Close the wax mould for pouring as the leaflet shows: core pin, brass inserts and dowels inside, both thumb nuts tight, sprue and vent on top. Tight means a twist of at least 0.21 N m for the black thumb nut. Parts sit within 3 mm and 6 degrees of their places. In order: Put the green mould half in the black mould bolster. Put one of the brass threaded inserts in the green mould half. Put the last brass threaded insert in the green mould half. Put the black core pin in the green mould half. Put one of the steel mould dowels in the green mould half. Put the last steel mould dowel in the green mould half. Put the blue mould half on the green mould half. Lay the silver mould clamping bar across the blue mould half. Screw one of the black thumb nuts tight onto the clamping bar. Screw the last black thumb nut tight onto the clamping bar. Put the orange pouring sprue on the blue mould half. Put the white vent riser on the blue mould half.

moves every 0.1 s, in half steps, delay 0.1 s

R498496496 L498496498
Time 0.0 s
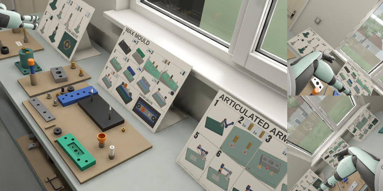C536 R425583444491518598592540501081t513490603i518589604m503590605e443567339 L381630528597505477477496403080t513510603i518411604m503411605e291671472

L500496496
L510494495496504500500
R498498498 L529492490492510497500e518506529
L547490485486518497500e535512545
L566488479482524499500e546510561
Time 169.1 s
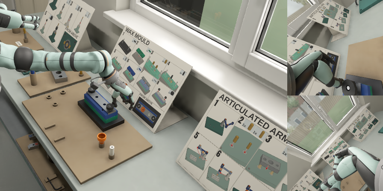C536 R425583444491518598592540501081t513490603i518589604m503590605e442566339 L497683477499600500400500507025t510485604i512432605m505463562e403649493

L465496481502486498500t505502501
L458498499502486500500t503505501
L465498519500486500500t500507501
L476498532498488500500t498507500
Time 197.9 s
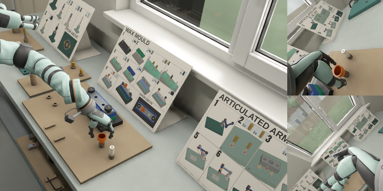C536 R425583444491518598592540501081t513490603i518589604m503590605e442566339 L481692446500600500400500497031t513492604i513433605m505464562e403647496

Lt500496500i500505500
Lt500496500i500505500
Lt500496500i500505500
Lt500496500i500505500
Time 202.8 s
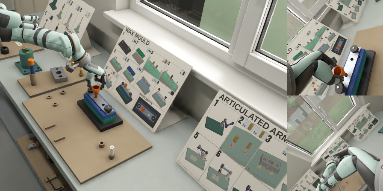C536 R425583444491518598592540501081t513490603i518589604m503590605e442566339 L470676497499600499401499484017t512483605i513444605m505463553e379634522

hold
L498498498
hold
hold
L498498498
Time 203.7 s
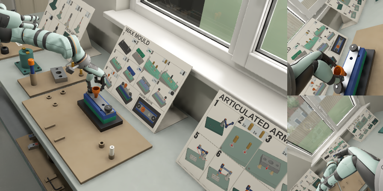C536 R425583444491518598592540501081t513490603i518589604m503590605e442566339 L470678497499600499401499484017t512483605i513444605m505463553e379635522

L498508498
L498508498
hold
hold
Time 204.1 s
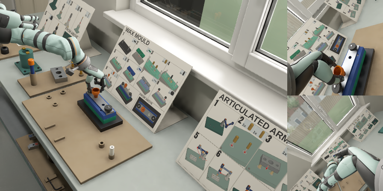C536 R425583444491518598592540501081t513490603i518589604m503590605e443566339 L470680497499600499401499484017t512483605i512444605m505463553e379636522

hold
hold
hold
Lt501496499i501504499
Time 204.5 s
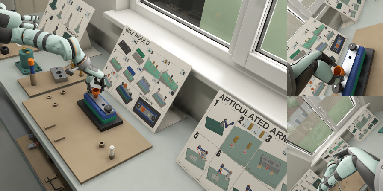C536 R425583444491518598592540501081t513490603i518589604m503590605e442566339 L470680497499600499401499484017t512483605i512444605m505463553e378636522

L500494498t500501500i500501500
Li500499500
L498494498t500501500i500498500
L498490496t500502500i500497500
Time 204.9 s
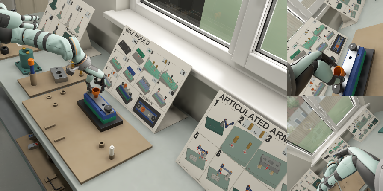C536 R425583444491518598592540501081t513490603i518589604m503590605e442566339 L470679497499600499401499484019t512485605i512443605m505463553e379636522

L498480494500502500500t500503500i500497500
L503462482500504500500t500507500i500491500m500501503
L510448467502506500500t500504500m500500505
L518452441502508500500m500500506
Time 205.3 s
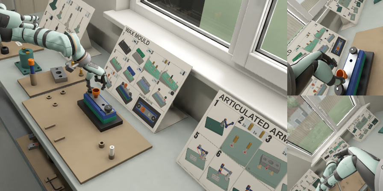C536 R425583444491518598592540501081t513490603i518589604m503590605e442566339 L472672494499600500401499487028t512490605i512435606m505463555e381633521

L524466420500510500500t501500500m500500505
L529484408500510500500m500500505
L529502402500510498500
L529514402500510498500t500499500m500500502
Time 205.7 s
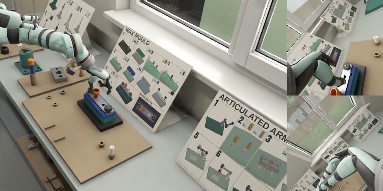C536 R425583444491518598592540501081t513490603i518589604m503590605e442566339 L478669475499600500400499494029t513490605i513432605m505463561e393633514

L529520404500510500500
L529526404500510498500
L529530406500510498500
L529534408498510498500
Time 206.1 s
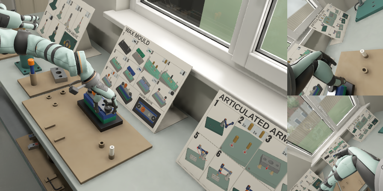C536 R425583444491518598592540501081t513490603i518589604m503590605e442566339 L485675454499600500400499501028t513489605i513432605m505463562e404638501

L526540412498510498500
L524542420500510498500
L519542431500508498500
L511530455500506498500
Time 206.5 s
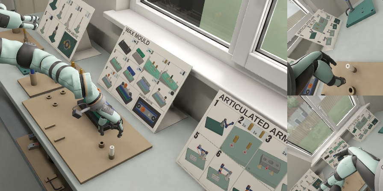C536 R425583444491518598592540501081t513490603i518589604m503590605e442566339 L491685436499600500400499509028t513489605i513432605m505463562e411643486

L504518478
L501506492
hold
hold
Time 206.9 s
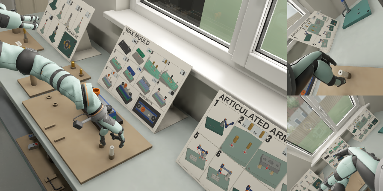C536 R425583444491518598592540501081t513490603i518589604m503590605e442566339 L492688433500600500400500510028t513489605i513432605m505463562e411644483

hold
hold
L498498500
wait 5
L498496502
hold
L496496502
hold
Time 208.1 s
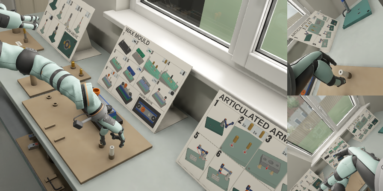C536 R425583444491518598592540501081t513490603i518589604m503590605e442566339 L492688433500600500400500510028t513489605i513432605m505463562e411644484

hold
L498504500t500498500i500503500
L496512500t500495500i500505500
L496520500i500505500
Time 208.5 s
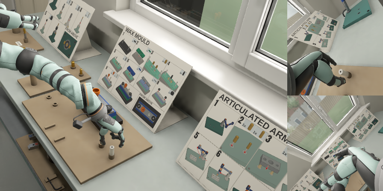C536 R425583444491518598592540501081t513490603i518589604m503590605e442566339 L491689433500600500400500510028t513489605i513433605m505463562e411644484

L498524500t500495500i500505500
L498520500t500495500i500506500
L498514500t500495500i500506500e500500498
Lt500495500i500506500
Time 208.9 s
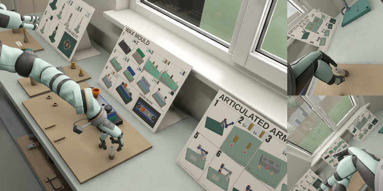C536 R425583444491518598592540501081t513490603i518589604m503590605e442566339 L491694433500600500400500510018t513482605i513440606m505463562e410646483

L498500500t500495500i500506500
Lt500494500i500506500
Lt500494500i501506500
Lt500494500i501506500
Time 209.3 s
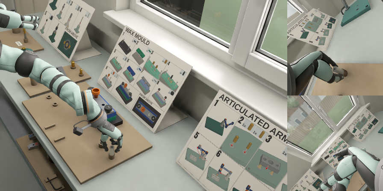C536 R425583444491518598592540501081t513490603i518589604m503590605e442566339 L491695434500600500400500510010t513477605i513446606m505463562e410646483

Lt500494500i501506500
Lt500497499i500504499
Lt501493497i501507497m500500498
Lt501492497i501509497m500500497
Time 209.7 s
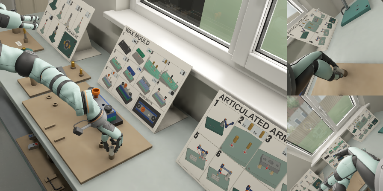C536 R425583444491518598592540501081t513490603i518589604m503590605e442566339 L491695434500600500400500510005t513474605i513449606m505463562e410646483

Lt501490497i502510497
L496492500m500500497
L496488500t500491498i501508498m500500497
L498480498t500494499i500506498
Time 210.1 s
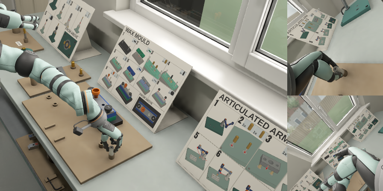C536 R425583444491518598592540501081t513490603i518589604m503590605e442566339 L491694434500600500400500510004t513473605i514450606m505463559e410646483

L498472500m500500498
L498464502m500500499
L496458506
L492452522500498500500
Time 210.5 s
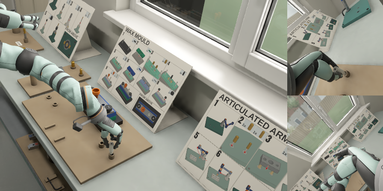C536 R425583444491518598592540501081t513490603i518589604m503590605e442566339 L491690434500600500400500510005t512474605i513450606m505463556e411644484

L487446541500494500500
L484444561500490500500
L480446577500488500500
L478450585500488500500t502492498
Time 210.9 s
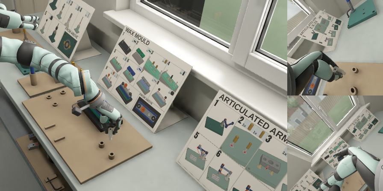C536 R425583444491518598592540501081t513490603i518589604m503590605e442566339 L489677444501600500400501504005t512474605i513450606m505463556e407638495

L475456590500488502500t502491498i501507498
L475462592500488502500i501508498m500500499
L475470594500488502500t501490497i501509497m500500498
L475486594500488502500
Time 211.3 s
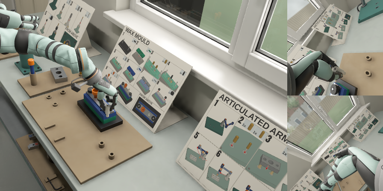C536 R425583444491518598592540501081t513490603i518589604m503590605e442566339 L484669464501600500400501495004t513473605i513450606m505463556e399634508

L475500590500488500500
L481522575502488500500t501491498
L486538555502490500500t501492498i501507498
L492534531500494500500t501493498
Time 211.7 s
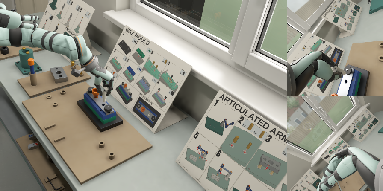C536 R425583444491518598592540501081t513490603i518589604m503590605e442566339 L480670481500600500401500487004t513473605i513450606m505463555e392634514

L495520512500496500500t501494498i501505498m500500501
L498508502
Lm500500502
hold
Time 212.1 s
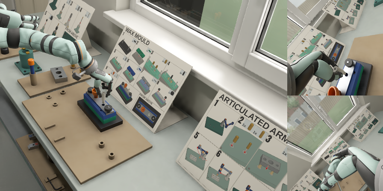C536 R425583444491518598592540501081t513490603i518589604m503590605e442566339 L479676486500600500401500484004t513473605i513450605m505463555e389637515

hold
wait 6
L498496496
hold
hold
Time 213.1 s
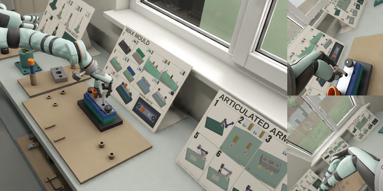C536 R425583444491518598592540501081t513490603i518589604m503590605e442566339 L479676485500600500401500484004t513473605i513450605m505463557e389637515

hold
L496502500
L494506502
L494506500
L498504498
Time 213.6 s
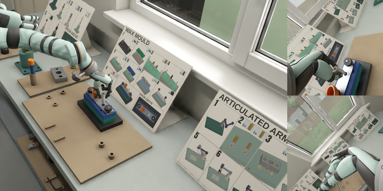C536 R425583444491518598592540501081t513490603i518589604m503590605e442566339 L478677486500600500401500484004t513473605i513450605m505463557e388637515

L498504498
L498504498
L498502498
L498502498
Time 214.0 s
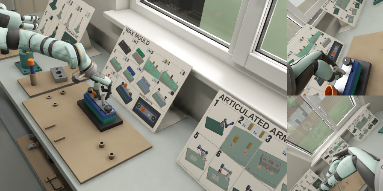C536 R425583444491518598592540501081t513490603i518589604m503590605e442566339 L478679485500600500401500484004t513473605i513450605m505463557e388638515

hold
hold
hold
L498500500
L498502500
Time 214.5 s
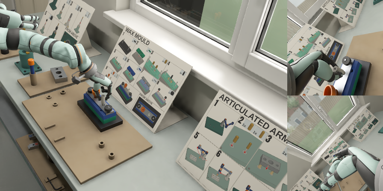C536 R425583444491518598592540501081t513490603i518589604m503590605e442566339 L478680485500600500401500484004t513473605i513450605m505463557e388638515

L498504498
L498506498
L498506498
L498504498
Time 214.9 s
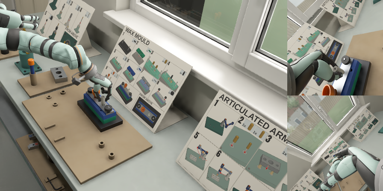C536 R425583444491518598592540501081t513490603i518589604m503590605e442566339 L478681486500600500401500484004t513473605i513450605m505463557e388639515

hold
hold
hold
Lt500497499i500503499
L498494498t500499500i500501500
